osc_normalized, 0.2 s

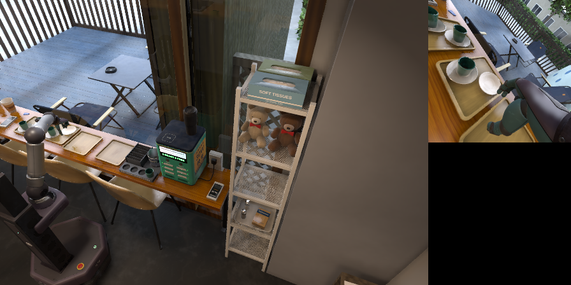R 557 271 117, 0 0 -100, 89 46 0, 67, tips 15 6 125, 24 87 125, 7 87 125, -10 40 66, -21 39 59. Base. Camera -501 -1362 1474, 68 26 -68, 36 -93 0

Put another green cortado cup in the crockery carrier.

[0.043, 0.370, 0.002, -0.006, -0.005, 0.091, -0.39, 0.000, 0.000, 0.000, 0.000, 0.000, 0.000, 0.000, 0.000, 0.000, 0.000, 0.000, 0.000, 0.000, 0.000, 0.000, 0.000, 0.000, 0.000]
